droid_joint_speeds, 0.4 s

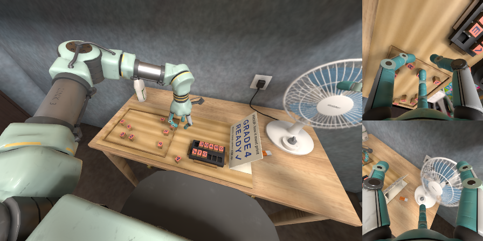R joints 49 73 0 135 -124 90 -77, 448 -314 388, 84 36 -41, 33 -93 -15, 142, tips 0 -82 147, 71 41 147, -71 41 147. L joints 102 30 -112 100 -107 86 -76, 501 138 80, 0 -1 -100, -47 -88 1, 37, tips 0 26 147, 23 -13 147, -22 -13 146. Torso joints 271. Base. Head 16 47. Camera 102 21 547, 66 19 -73, 28 -96 0

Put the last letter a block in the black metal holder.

[-0.01, 0.00, 0.01, 0.00, 0.00, 0.00, 0.00, 0.00, 0.000, 0.000, 0.000, 0.000, 0.000, 0.000, 0.000, 0.000, 0.000, -0.08, 0.16, -0.03, -0.35, 0.01, 0.03, 0.27, 0.74, 0.000, 0.000, 0.000, 0.000, 0.000, 0.000, 0.000, 0.000, 0.000, 0.000, 0.000, 0.000, 0.000, 0.00, 0.00]
